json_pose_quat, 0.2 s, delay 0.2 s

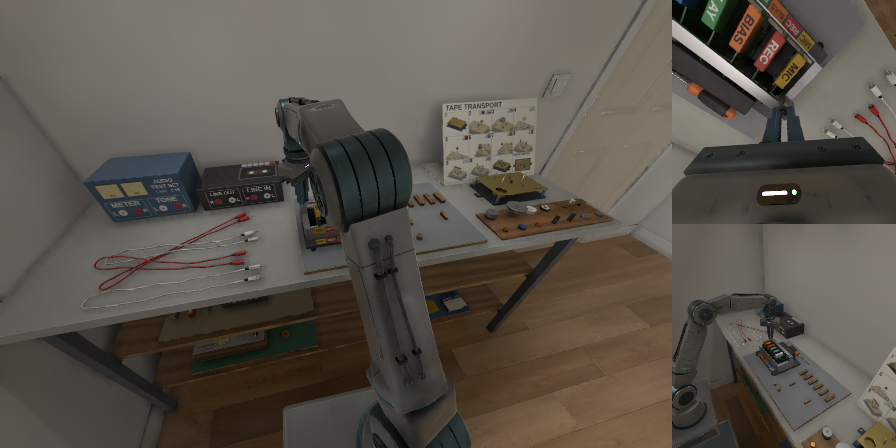R 587 119 115, 1 0 -100, -73 68 0, 8. Base. Camera 7 135 503, 75 -15 -65, -19 -98 0
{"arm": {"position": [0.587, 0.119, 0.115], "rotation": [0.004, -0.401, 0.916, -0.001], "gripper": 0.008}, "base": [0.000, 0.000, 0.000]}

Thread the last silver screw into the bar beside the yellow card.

{"arm": {"position": [0.587, 0.117, 0.116], "rotation": [0.003, -0.525, 0.851, 0.001], "gripper": 0.021}, "base": [0.000, 0.000, -0.001]}
